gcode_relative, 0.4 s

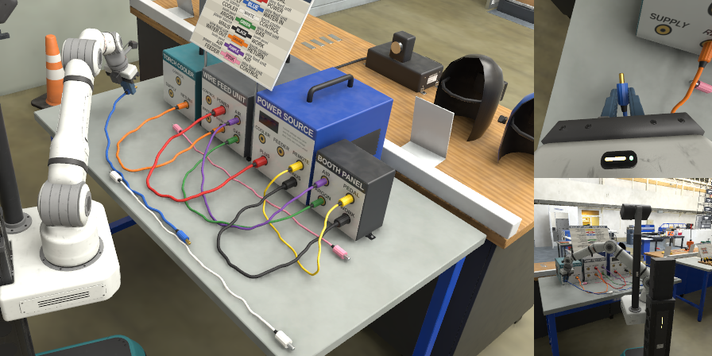R 348 683 103, 29 26 -92, 66 -75 -1, 18. Base. Camera 35 -1289 1162, 33 74 -59, 93 -36 7

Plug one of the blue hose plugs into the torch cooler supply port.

G91 G1 X57.1 Y-7.7 Z0.9 A-0.2 B-0.1 C-15.1 S0.0
